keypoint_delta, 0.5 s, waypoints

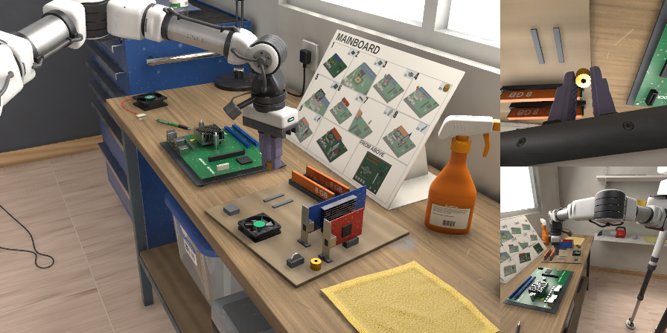R 38 488 1015, 4 100 1, -70 2 71, 17. Base. Camera 1363, 0 44 90, 100 1 0

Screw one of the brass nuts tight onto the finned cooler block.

R437482609500500530487500473 B500500500
